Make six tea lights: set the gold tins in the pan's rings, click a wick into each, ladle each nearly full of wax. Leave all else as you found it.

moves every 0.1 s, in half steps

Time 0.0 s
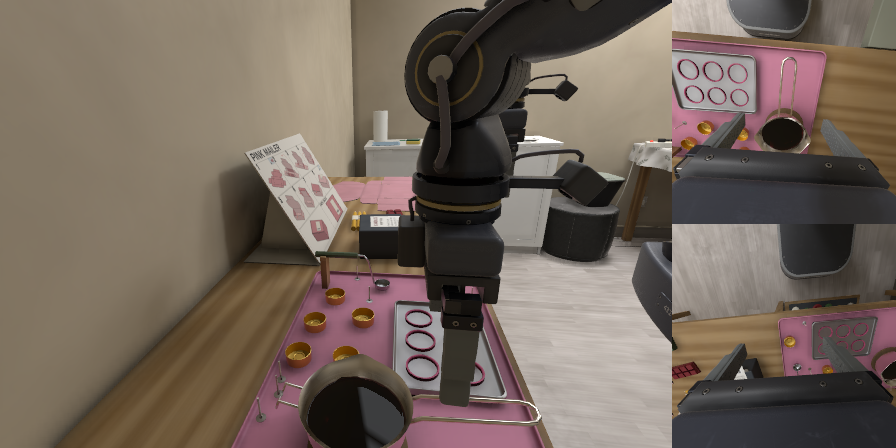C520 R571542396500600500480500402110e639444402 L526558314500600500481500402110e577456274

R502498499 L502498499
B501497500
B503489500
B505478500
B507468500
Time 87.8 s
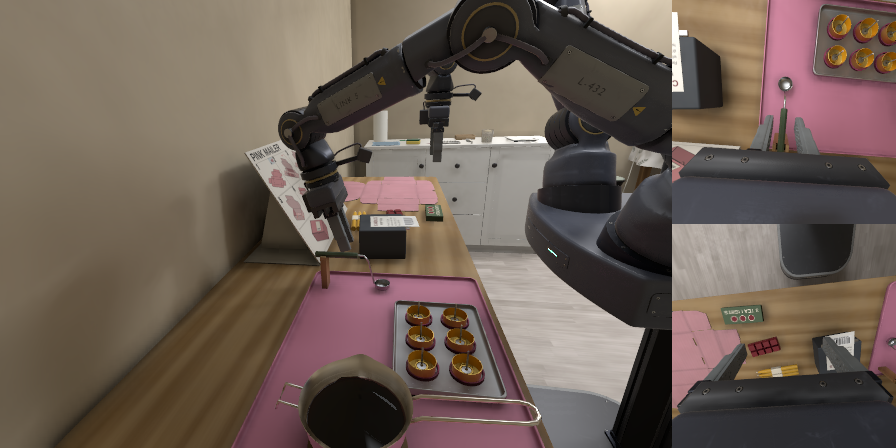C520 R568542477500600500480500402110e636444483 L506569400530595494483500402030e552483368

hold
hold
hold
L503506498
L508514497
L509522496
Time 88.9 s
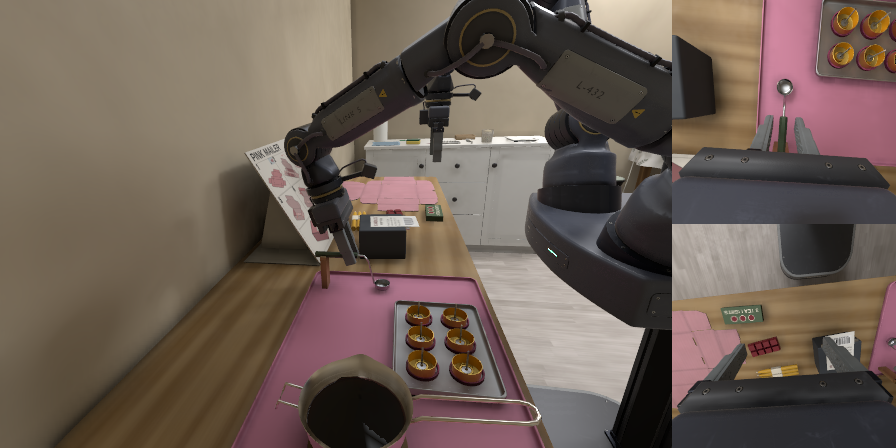C520 R568542477500600500480500402110e636444483 L508577400531595494481500402030e551485368

hold
L502498499501500502470
hold
hold
hold
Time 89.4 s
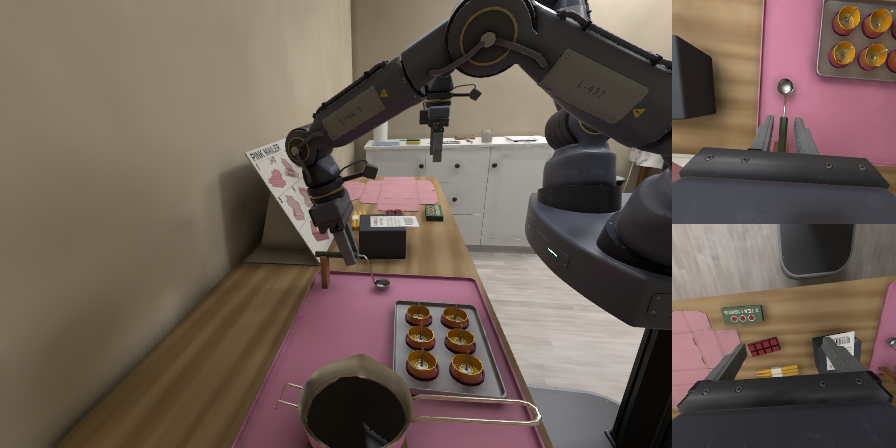C520 R568542477500600500480500402110e636444483 L508577400530595495481501402022e551484367

hold
hold
hold
hold
L502484499
L502470499500504500500
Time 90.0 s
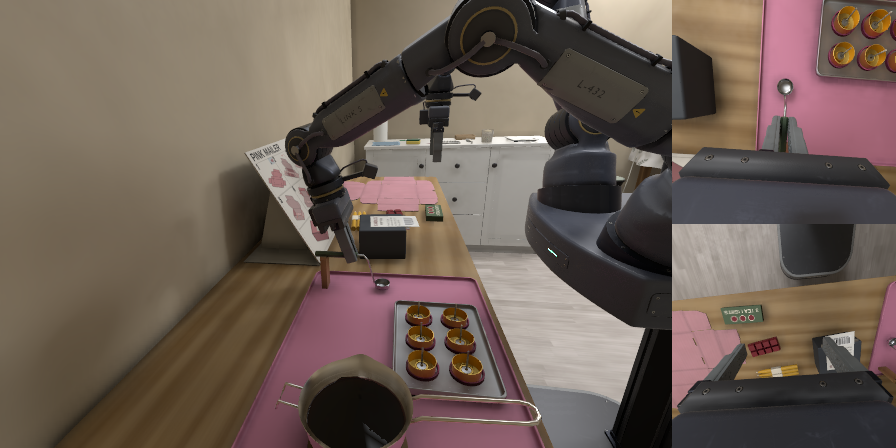C520 R568542477500600500480500402110e636444483 L508576400530595495481500402010e551484367

L502452496501516502500
L501444490501528502500
L498452475503532501500
L494468458504534502500
L493478449504534502500
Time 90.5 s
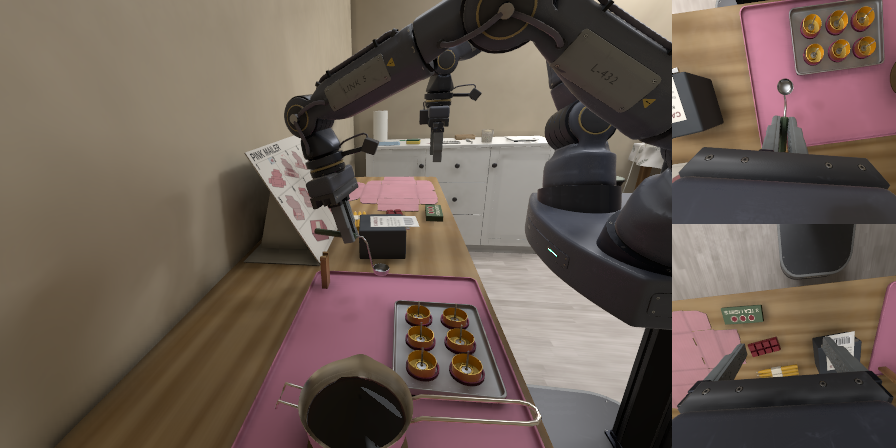C520 R568542477500600500480500402110e636444483 L508564395527596490458502409010e555477364

L495484448504534502500
L496488450502534503500
L496488447502534503500
L498488446504534502500
L499488443504532502500
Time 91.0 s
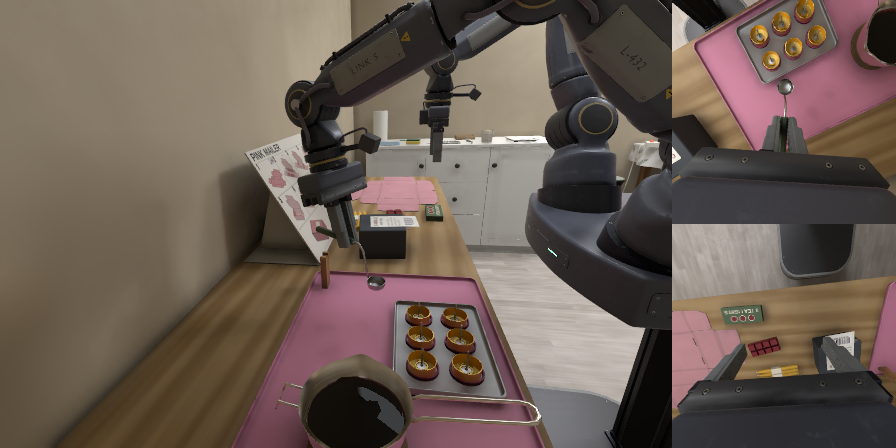C520 R568542477500600500480500402110e636444483 L506561380520597485430504428010e558472355

L499488443502532503500
L499488443502534503500
L500488442504534502500
L501488440503534501500
L502488441504534502500
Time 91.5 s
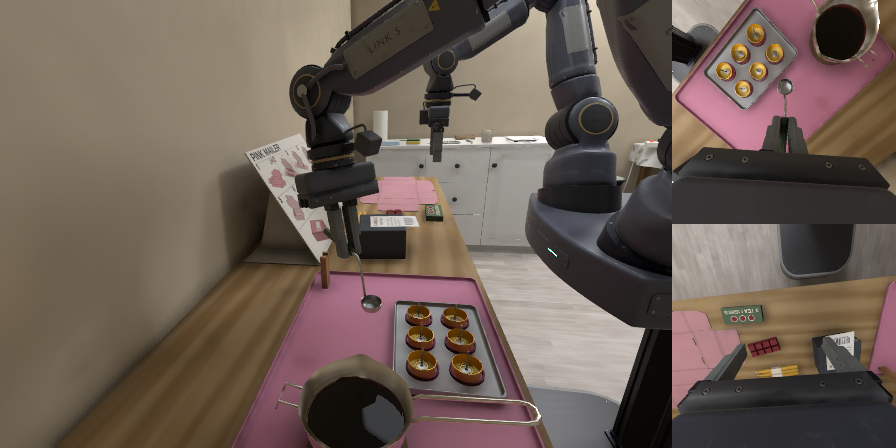C520 R568542477500600500480500402110e636444483 L506558364513598483411504454010e563466345

L503490438504534502500
L503490438502532503500
L502492434502534503500
L504494433504534502500
L504496433504534502500
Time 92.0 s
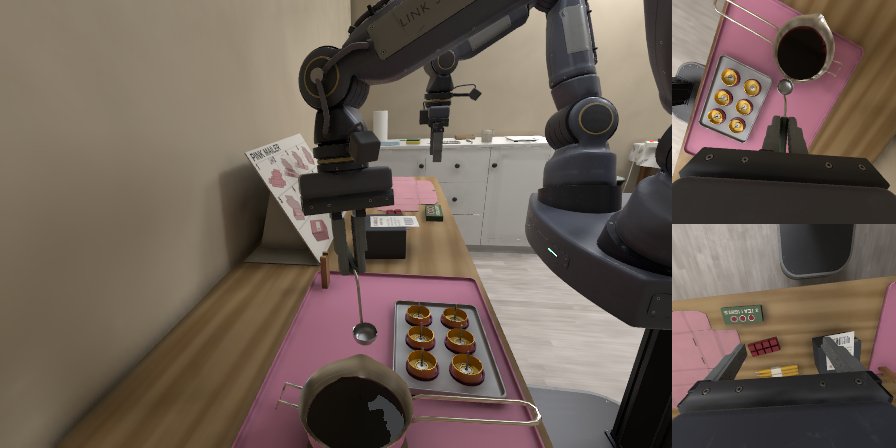C520 R568542477500600500480500402110e636444483 L506556347505599484401502485010e570462334

L504496433502534503500
L503496431502534503500
L504496440503528501500
L503496450503522501500
L502496470501516502500
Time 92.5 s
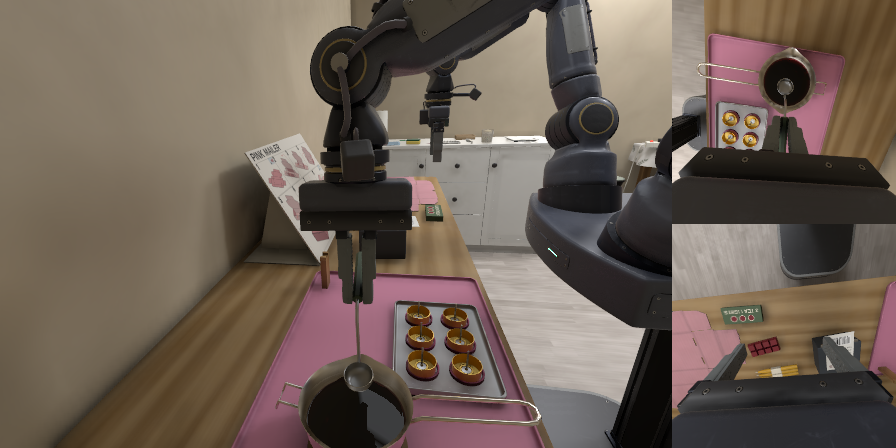C520 R568542477500600500480500402110e636444483 L507555331499599486401501512010e576461325

L501498483
L501498494500502500500
L503498498500502500500
hold
hold
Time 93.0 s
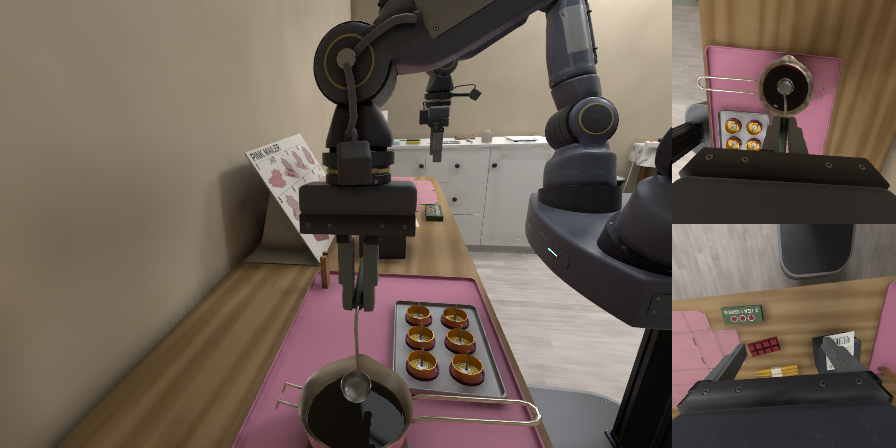C520 R568542477500600500480500402110e636444483 L507555328498599486402500518010e577461324

hold
L500508500503500501500
L499518498504500499500
L499530496509500499500
L498540494513500498500
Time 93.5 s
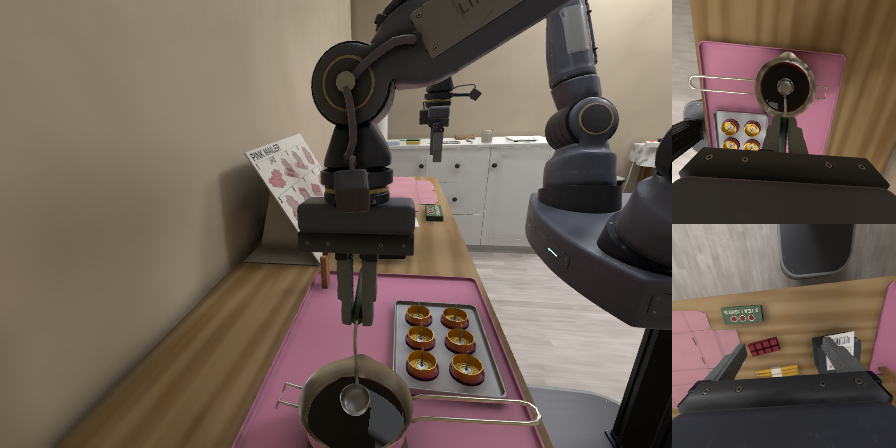C520 R568542477500600500480500402110e636444483 L507560327498600491402500518010e575463322

L499544491515500497500
L498544494515500497500
L499534496512500500500
L501520497507500500500
L502508499
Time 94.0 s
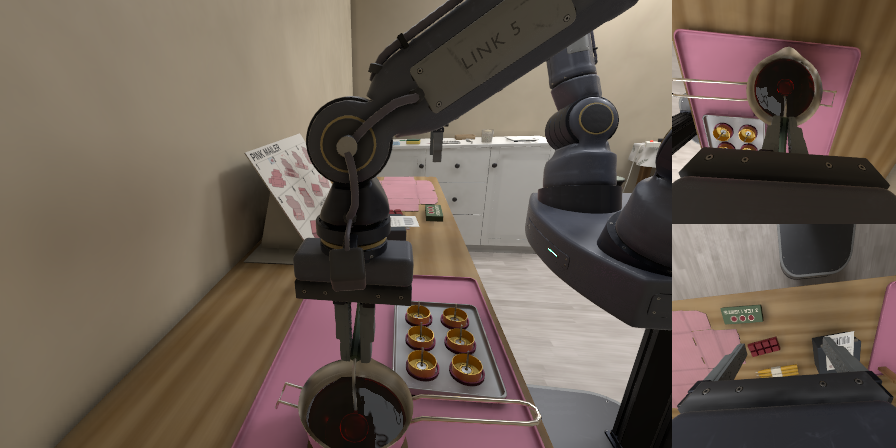C520 R568542477500600500480500402110e636444483 L506570325500600502402500518010e572469317

hold
L502492499
L503484501
L501474502
L501466502
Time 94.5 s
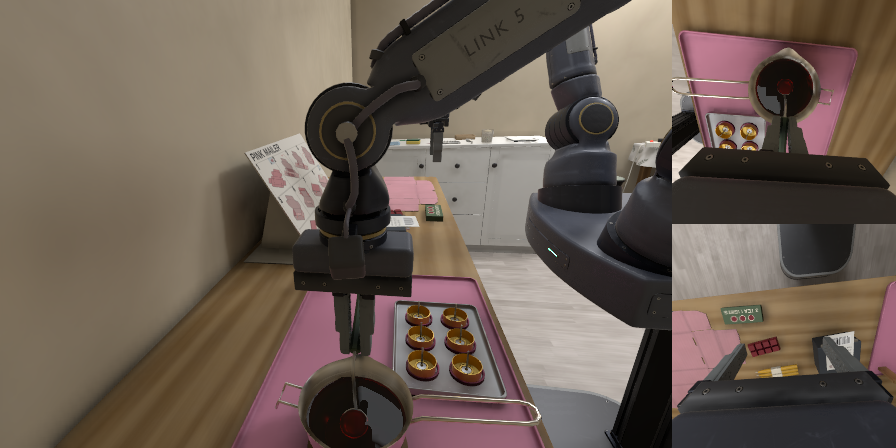C520 R568542477500600500480500402110e636444483 L506567325500600502402500518010e573468318

L504462502497500499500
L507464507491500501500
L510474519481500503500
L516482528474500505500
L517486530471500507500
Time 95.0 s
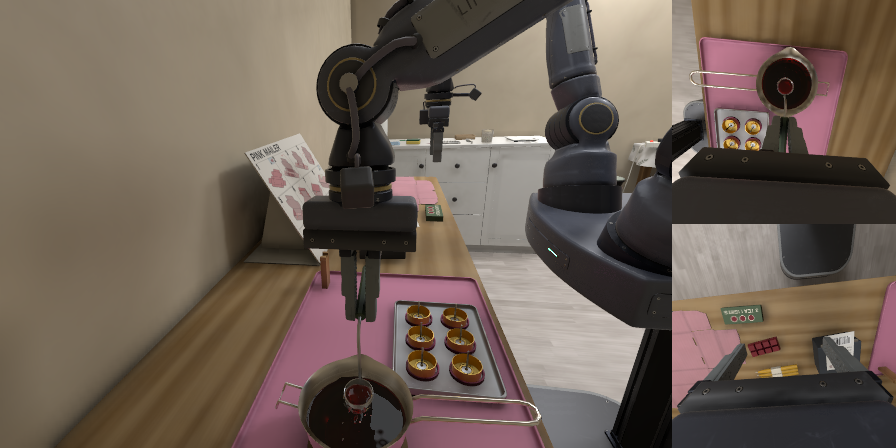C520 R568542477500600500480500402110e636444483 L508559330497599486402500518010e576462323

L515488526473500506500
L510490519481500503500
L507494510489500502500
L503498505494500502500
L504498502
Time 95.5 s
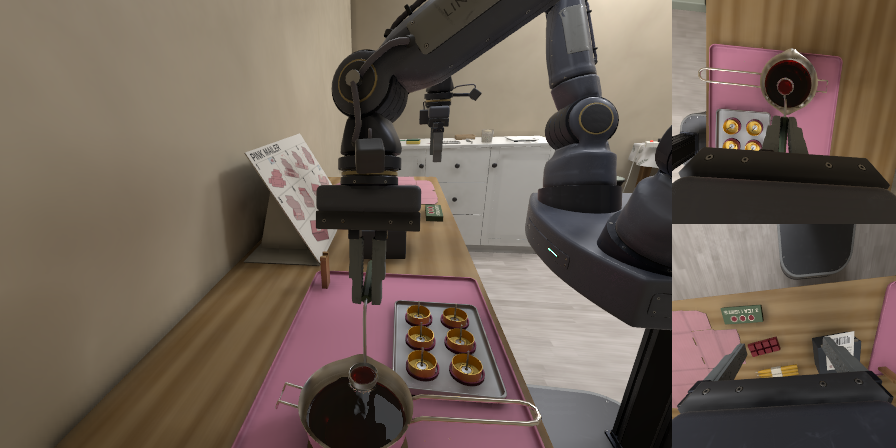C520 R568542477500600500480500402110e636444483 L510558334495596473402500518010e576459330

hold
hold
hold
hold
hold
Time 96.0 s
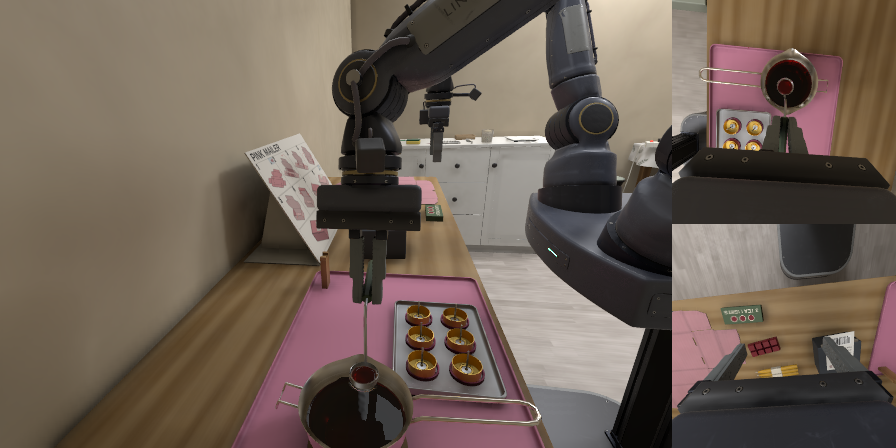C520 R568542477500600500480500402110e636444483 L510557334495596473402500518010e576459330

hold
hold
hold
hold
L506498506
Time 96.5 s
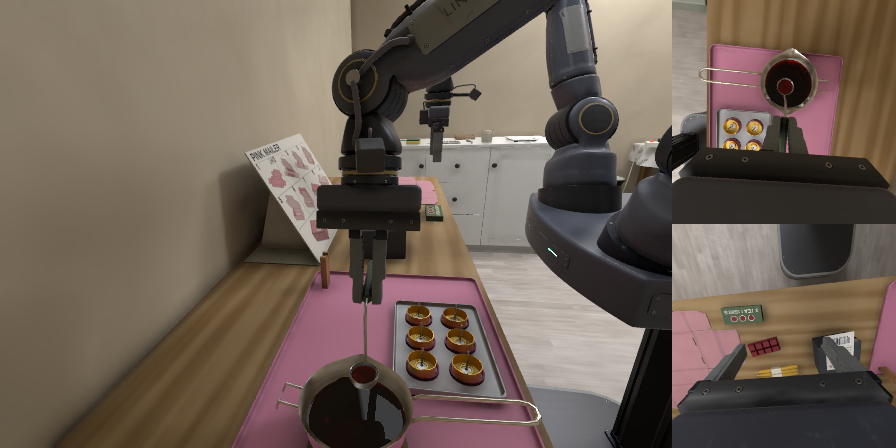C520 R568542477500600500480500402110e636444483 L510557334495596473402500518010e576459330

L514498515
L525498527
L535498539e511492502
L547500553502500499500
L552502561
